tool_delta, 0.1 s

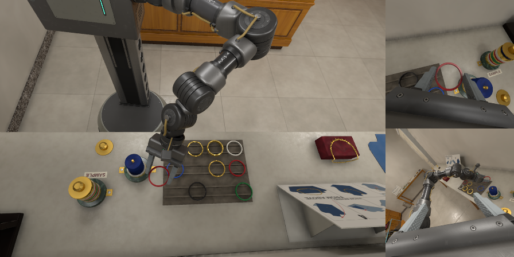R -287 251 477, 87 42 -26, -44 39 -81, 110. L -46 632 154, -26 78 -57, -91 0 42, 64. Base. Camera 765, 8 89 45, 100 -9 0

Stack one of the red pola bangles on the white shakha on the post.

R500500499 L499548496502500498497 B500500500
